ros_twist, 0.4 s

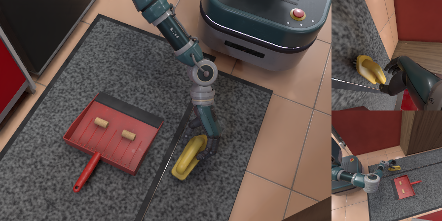R 597 -25 101, 66 -26 -71, 24 96 -13, 42, tips 15 18 124, 21 75 126, 3 75 125, -12 75 122, -27 78 109. Camera 959 18 1021, -42 -16 -89, -40 91 3

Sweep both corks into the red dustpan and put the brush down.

twist: {linear: {x: -0.049, y: 0.019, z: 0.159}, angular: {x: 0.00, y: 0.02, z: 0.00}}
gripper: {position: 0.042}
thumb: {thumb_x: 0.000, thumb_y: 0.000, thumb_z: 0.000}
index: {index_x: 0.000, index_y: 0.000, index_z: 0.000}
middle: {middle_x: 0.000, middle_y: 0.000, middle_z: 0.000}
ring: {ring_x: 0.000, ring_y: 0.000, ring_z: 0.000}
little: {little_x: 0.000, little_y: 0.000, little_z: 0.000}
